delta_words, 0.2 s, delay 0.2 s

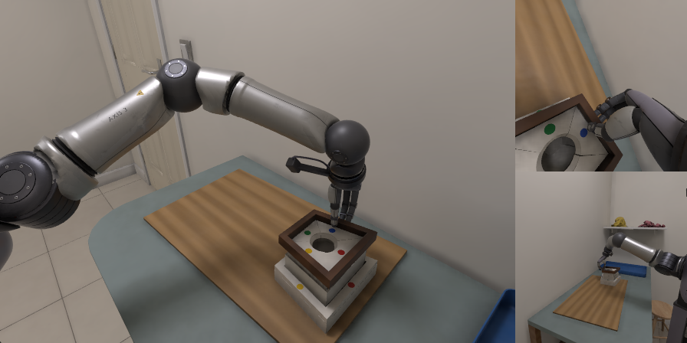R 137 403 485, -12 97 -22, 43 25 87, 9, tips 13 28 104, 18 50 105, 3 49 105, -10 46 102. Base. Camera 531, -3 50 86, 100 5 0

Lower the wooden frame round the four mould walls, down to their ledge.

R down 3 away 1 tipaway 0 close 9t499517494i499490496m500498499r500497498
